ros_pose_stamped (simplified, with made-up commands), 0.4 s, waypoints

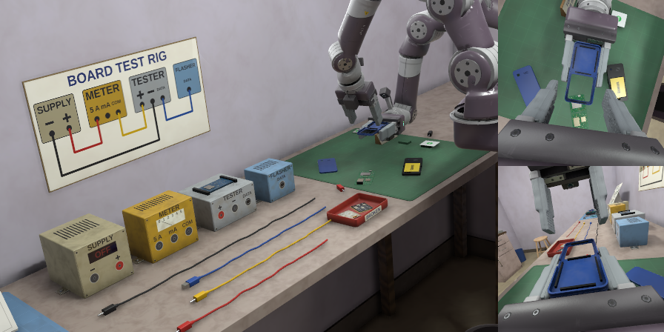R 432 6 99, -3 100 1, 100 3 0, 53. L 432 39 154, 2 -48 -88, -100 -3 -1, 68. Base. Camera -439 1610 686, 60 -72 -33, -79 -60 -12
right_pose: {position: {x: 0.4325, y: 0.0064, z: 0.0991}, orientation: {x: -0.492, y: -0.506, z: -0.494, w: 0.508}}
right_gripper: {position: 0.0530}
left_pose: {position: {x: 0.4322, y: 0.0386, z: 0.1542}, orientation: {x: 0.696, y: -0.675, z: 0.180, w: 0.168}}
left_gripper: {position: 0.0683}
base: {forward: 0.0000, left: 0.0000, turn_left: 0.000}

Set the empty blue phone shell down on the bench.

right_pose: {position: {x: 0.4332, y: 0.0073, z: 0.0992}, orientation: {x: -0.492, y: -0.506, z: -0.494, w: 0.509}}
right_gripper: {position: 0.0431}
left_pose: {position: {x: 0.4331, y: 0.0323, z: 0.1286}, orientation: {x: 0.693, y: -0.677, z: 0.176, w: 0.173}}
